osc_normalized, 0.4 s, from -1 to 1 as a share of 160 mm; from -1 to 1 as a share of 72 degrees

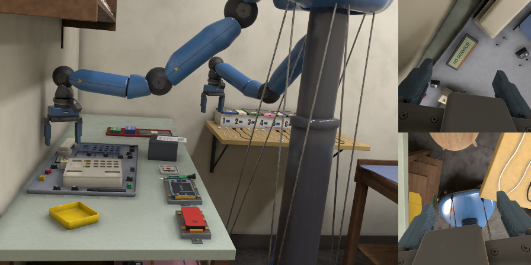R 567 -65 136, 0 0 -100, 0 -100 0, 94. L 368 718 75, 0 0 -100, 3 -100 0, 94. Base. Camera -1040 1138 441, 80 -57 -21, -56 -82 8

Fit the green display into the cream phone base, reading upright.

[0.000, 0.000, 0.000, 0.000, 0.000, 0.000, -1.00, 0.014, 0.015, 0.008, 0.000, 0.000, 0.333, -0.91, 0.000, 0.000, 0.000]
